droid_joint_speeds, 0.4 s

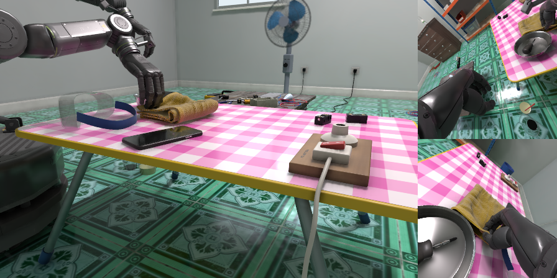R joints 41 2 -40 91 -30 -99 88, 539 -102 361, 3 -1 -100, 60 -80 3, 0, tips 16 46 121, 21 59 125, 4 56 124, -13 54 122, -28 56 109. L joints 76 76 -72 116 58 -37 19, 534 293 493, 0 -1 -100, -87 50 0, 23, tips 15 -28 124, 21 -66 125, 4 -66 125, -13 -66 122, -27 -68 110. Torso joints 18. Camera 479 -911 492, 25 92 -28, 96 -27 -1

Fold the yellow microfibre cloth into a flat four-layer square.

[0.02, 0.05, 0.10, -0.02, 0.10, 0.09, -0.04, 1.00, 0.000, 0.000, 0.000, 0.000, 0.000, 0.000, 0.000, 0.000, 0.000, 0.000, 0.000, 0.000, 0.000, 0.000, 0.000, 0.00, 0.00, 0.00, 0.00, 0.00, 0.00, 0.00, 0.76, 0.000, 0.000, 0.000, 0.000, 0.000, 0.000, 0.000, 0.000, 0.000, 0.000, 0.000, 0.000, 0.000, 0.000, 0.000, 0.000]
